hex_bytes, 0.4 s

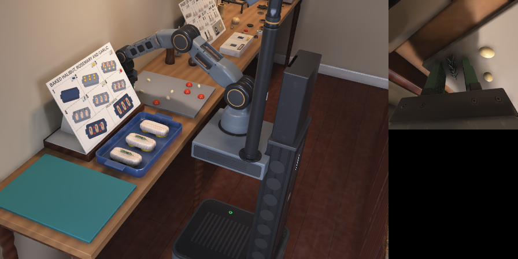R -254 1088 1887, 0 100 0, 71 0 71, 34. Base. Camera 1993, 4 56 83, 100 -6 0

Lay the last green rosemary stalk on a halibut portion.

800800800800800800E55800800800
